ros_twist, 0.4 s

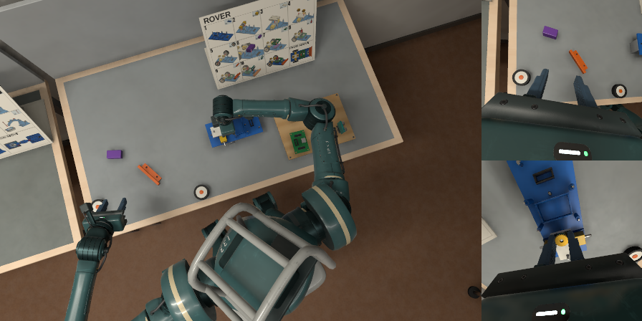R 473 -120 885, -1 0 -100, -97 25 1, 23. L 402 332 973, 56 -25 -79, -41 -91 0, 50. Base. Camera 167 -7 2008, 15 -9 -99, -49 -87 0

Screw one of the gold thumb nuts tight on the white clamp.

right_twist: {linear: {x: 0.000, y: 0.000, z: 0.001}, angular: {x: 0.00, y: 0.00, z: 0.00}}
right_gripper: {position: 0.033}
left_twist: {linear: {x: 0.000, y: 0.000, z: 0.000}, angular: {x: 0.00, y: 0.00, z: 0.00}}
left_gripper: {position: 0.050}
cmd_vel: {linear: {x: 0.000, y: 0.000}, angular: {z: 0.000}}
